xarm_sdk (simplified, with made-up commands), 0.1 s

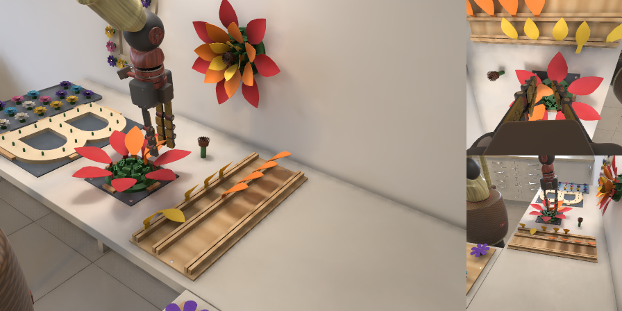R 570 58 113, 12 2 -99, -95 -30 -13, 35. Base. Camera 53 -737 647, 59 62 -51, 74 -66 6
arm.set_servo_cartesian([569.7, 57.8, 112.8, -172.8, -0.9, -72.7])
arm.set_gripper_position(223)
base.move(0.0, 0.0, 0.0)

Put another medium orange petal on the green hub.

arm.set_servo_cartesian([569.6, 56.9, 112.7, -172.8, -0.9, -72.7])
arm.set_gripper_position(219)
base.move(0.2, 0.1, 0.0)
